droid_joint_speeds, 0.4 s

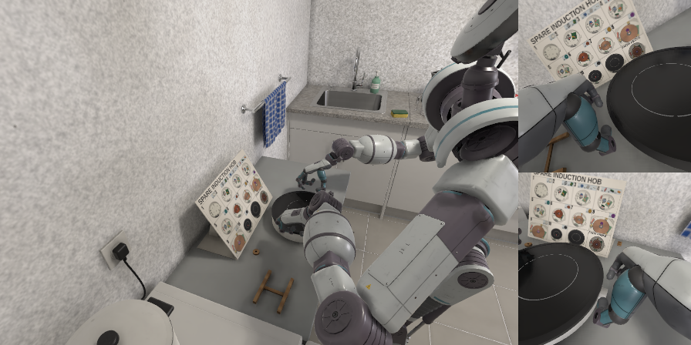R joints 1 42 -12 124 37 -55 38, 500 -216 847, 0 41 -91, 100 0 0, 30, tips 25 23 134, 24 93 135, 9 54 93. L joints 55 50 -82 127 13 -74 84, 500 89 849, 1 -8 -100, -100 2 -1, 30, tips 24 -23 133, 25 -92 135, 8 -54 93. Torso joints 550. Base. Camera 301 879 1702, 33 -76 -56, -93 -37 -4

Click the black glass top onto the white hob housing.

[0.06, -0.04, -0.03, 0.08, -0.05, -0.12, 0.07, 0.75, 0.000, 0.000, 0.000, 0.000, 0.000, 0.000, 0.000, 0.000, 0.000, 0.07, -0.07, -0.01, 0.03, 0.05, -0.11, 0.02, 0.75, 0.000, 0.000, 0.000, 0.000, 0.000, 0.000, 0.000, 0.000, 0.000, 0.001, 0.000, 0.000, 0.000]
